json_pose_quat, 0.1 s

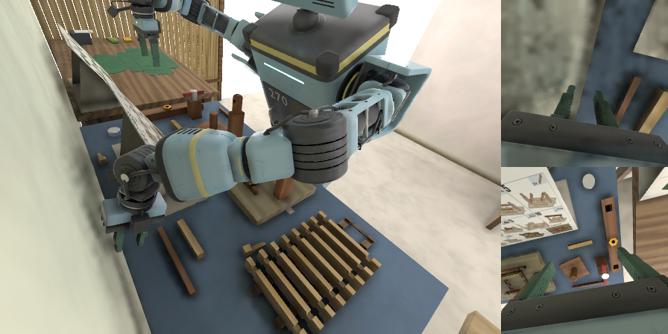R 421 -403 297, 0 0 -100, 0 -100 0, 110. L 681 125 74, 31 0 -95, -95 0 -31, 34. Base. Camera 671 481 567, -51 -57 -65, -80 59 11
{"right": {"position": [0.421, -0.403, 0.297], "rotation": [0.001, 1.000, 0.000, 0.000], "gripper": 0.110}, "left": {"position": [0.681, 0.125, 0.074], "rotation": [0.113, -0.697, 0.699, -0.112], "gripper": 0.034}, "base": [0.000, 0.000, 0.000]}

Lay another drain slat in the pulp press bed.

{"left": {"position": [0.684, 0.125, 0.047], "rotation": [0.116, -0.697, 0.699, -0.109]}}
